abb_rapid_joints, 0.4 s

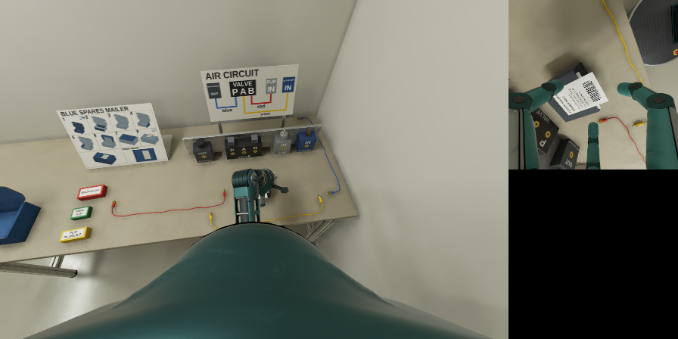R joints -5 3 109 -33 -82 -124, 460 -26 930, 14 2 -99, -59 80 -6, 91, tips 0 -60 152, 44 25 153, -44 25 153. Torso joints 792. Base. Camera 99 -1 1673, 53 0 -85, -1 -100 0
MoveAbsJ [-4.7,2.9,109.4,-32.8,-82.2,-123.8], vmax, fine, tool0;
g_MoveTo 90.6;
Set_thumb [0.0,-59.6,152.2];
Set_index [43.7,25.2,152.6];
Set_middle [-43.9,25.3,152.6];
Set_torso [791.8];
Set_base [0.0,0.0,0.0];

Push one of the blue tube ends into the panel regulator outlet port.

g_MoveTo 56.6;
Set_thumb [0.0,-43.4,150.2];
Set_index [26.3,15.3,136.7];
Set_middle [-26.6,15.4,136.6];
